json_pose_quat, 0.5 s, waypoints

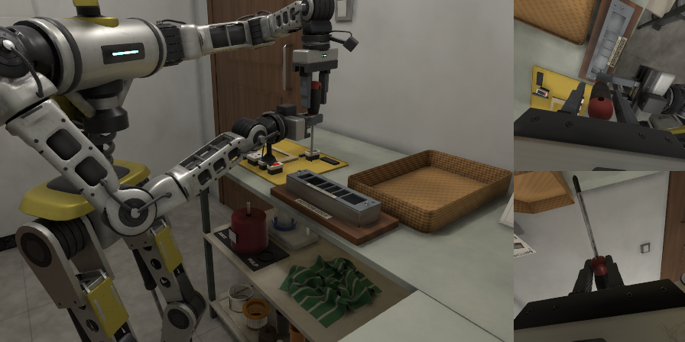R 421 280 1028, 46 89 0, -89 46 0, 23. L 422 282 1069, 0 0 -100, -45 -89 -1, 50. Base. Camera 611 -598 1246, -34 86 -37, 93 36 -2
{"right": {"position": [0.421, 0.280, 1.028], "rotation": [0.603, -0.369, 0.604, 0.369], "gripper": 0.023}, "left": {"position": [0.422, 0.282, 1.069], "rotation": [0.003, -0.972, 0.234, -0.001], "gripper": 0.050}, "base": [0.000, 0.000, 0.000]}

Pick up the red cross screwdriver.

{"right": {"position": [0.421, 0.280, 1.029], "rotation": [0.604, -0.369, 0.603, 0.369], "gripper": 0.000}, "left": {"gripper": 0.023}}
